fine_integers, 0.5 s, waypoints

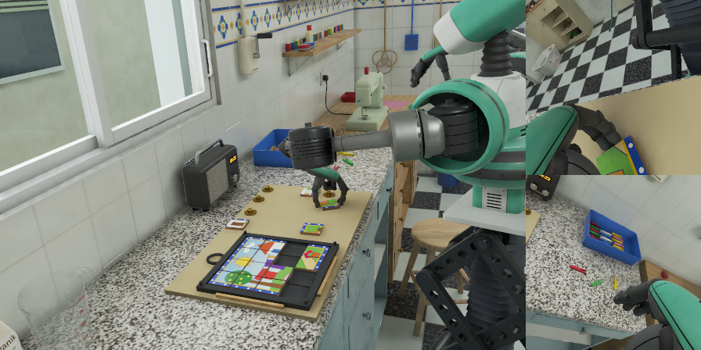R 295 -280 332, 0 -1 -100, 100 0 0, 96, tips 15 -12 123, 21 106 124, 4 106 125, -13 107 122, -28 104 102. L 445 73 26, 0 -1 -100, 62 79 -1, 56, tips 15 -11 124, 24 -81 125, 6 -82 125, -10 -40 66, -22 -39 59. Base. Camera -341 1153 638, 66 -67 -36, -73 -68 -8
29520,-28020,33194,22195,22191,-71,9600,1494,-1205,12306,2111,10566,12423,395,10634,12532,-1255,10670,12162,-2815,10437,10222,44515,7302,2649,10248,29674,-100,5592,1504,-1066,12440,2373,-8111,12534,635,-8205,12529,-964,-4030,6591,-2155,-3877,5930,0,0,0

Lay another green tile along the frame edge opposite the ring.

29538,-28020,33197,22197,22191,-74,9600,1492,-1200,12307,2112,10562,12425,393,10631,12533,-1256,10666,12164,-2815,10434,10224,43873,8596,4750,9710,29887,-157,3683,1587,-2057,12368,2285,-7532,12543,635,-7704,12444,-960,-4025,6105,-1997,-3880,5510,9,-4,-6
